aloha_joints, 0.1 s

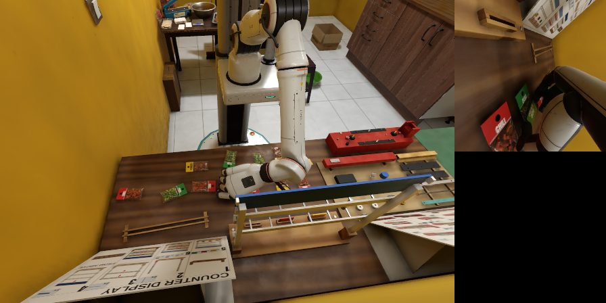R joints -5 53 93 153 -81 -63, 549 -129 8, -56 -22 -79, 37 -93 0, 28, tips 23 32 155, 23 101 157, 9 62 105, -14 57 94, -30 55 85. Torso joints 573. Base. Camera 940 -200 743, -60 9 -79, 13 99 1
[-0.080, 0.920, 1.620, 2.672, -1.421, -1.095, 0.21, 0.023, 0.032, 0.155, 0.023, 0.101, 0.157, 0.009, 0.062, 0.105, -0.014, 0.057, 0.094, -0.030, 0.055, 0.085, 0.573, 0.000, 0.000, 0.000]

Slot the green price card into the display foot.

[-0.079, 0.917, 1.622, 2.672, -1.420, -1.095, 0.20, 0.022, 0.032, 0.159, 0.023, 0.099, 0.156, 0.009, 0.062, 0.101, -0.014, 0.057, 0.090, -0.029, 0.055, 0.082, 0.574, 0.000, 0.000, 0.000]
